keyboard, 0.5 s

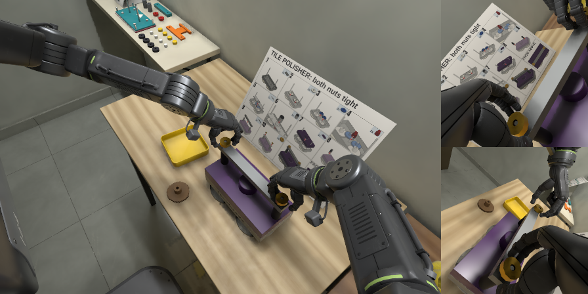R 146 553 283, -2 100 -5, -63 2 77, 37, tips 12 14 105, 20 64 105, 5 64 105, -8 34 55, -19 34 48. L 14 553 452, 1 100 1, -96 1 -27, 36, tips 12 -15 104, 20 -64 105, 5 -64 105, -8 -33 54, -18 -32 49. Base. Camera 724, 0 79 62, 100 0 0

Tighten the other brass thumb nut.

R> i1 q18 j1 x1 little 0 0 1 L> a1 q19 l1 ring 1 0 1 little 0 -1 1
